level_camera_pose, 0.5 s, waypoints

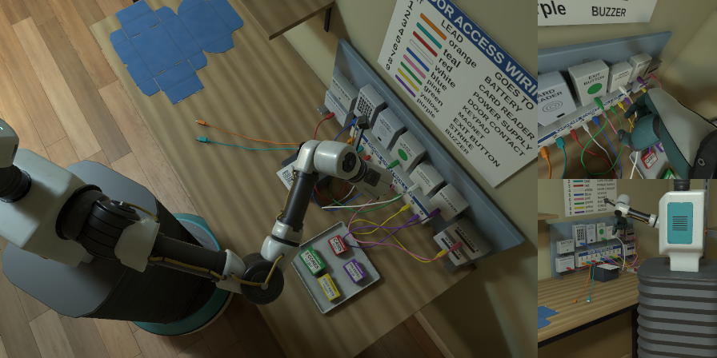R 225 982 380, 9 94 33, 89 7 -44, 13, tips 15 27 124, 15 67 125, 6 43 72, -10 40 66, -22 40 58. Base. Camera 1216, -4 93 36, 100 5 0
R556745345509594533589507456013t500500500i500500500m500500500r500500500l500500500 B500500500

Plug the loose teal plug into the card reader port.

R540746359479593529598519511013t500501500m500500503l501500502
